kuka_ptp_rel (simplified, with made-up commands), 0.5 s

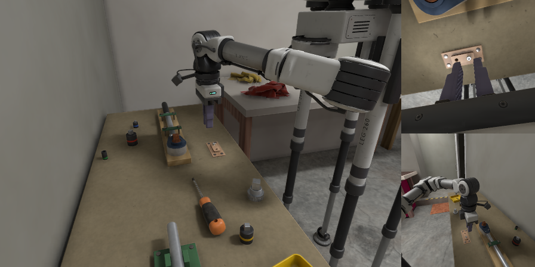R joints -68 97 74 131 74 97 -61, 587 11 90, 1 0 -100, -6 -100 0, 18. Torso joints 583. Camera 799 677 392, -24 -87 -44, -96 29 -4

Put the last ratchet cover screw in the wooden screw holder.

PTP_REL {A1 12.28, A2 0.46, A3 4.76, A4 -17.91, A5 4.44, A6 0.14, A7 6.18}
